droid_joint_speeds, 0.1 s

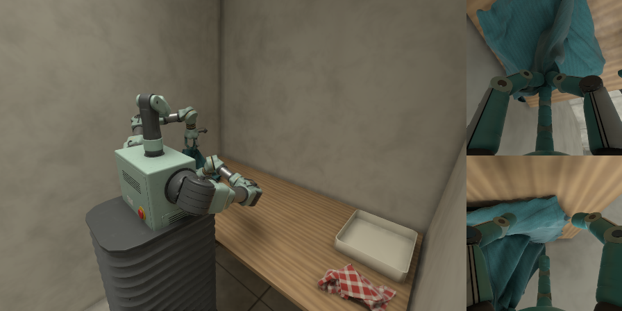R joints 64 -5 -78 94 -140 77 101, 388 271 902, 0 64 -77, -86 39 32, 80, tips 0 -48 146, 41 24 146, -41 24 147. L joints 116 65 -104 100 -129 117 -92, 488 445 1060, 15 15 -98, 9 -99 -14, 2, tips 0 11 144, 8 -4 142, -7 -3 142. Torso joints 355. Base. Camera -289 -699 1531, 66 66 -36, 71 -71 2

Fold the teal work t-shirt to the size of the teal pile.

[-0.01, -0.03, -0.04, -0.07, -0.01, -0.01, -0.03, 0.44, 0.000, 0.012, -0.002, 0.000, 0.000, 0.000, 0.000, 0.000, 0.000, 0.00, -0.01, 0.00, 0.00, 0.00, 0.00, 0.01, 0.89, 0.000, 0.000, 0.000, 0.000, 0.000, 0.000, 0.000, 0.000, 0.000, 0.000, 0.000, 0.000, 0.00]
